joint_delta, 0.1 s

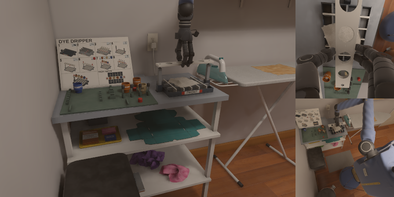R joints 63 124 -107 95 -49 12 -22, 44 -968 158, 0 1 -100, 8 100 1, 46, tips 0 -34 176, 15 34 178, -15 34 178. Torso joints 921. Base. Camera 619 -34 402, -34 -86 -39, -93 37 0

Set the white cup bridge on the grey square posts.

R502497494499505498501485t500523493i500482495m500482495 B500500500
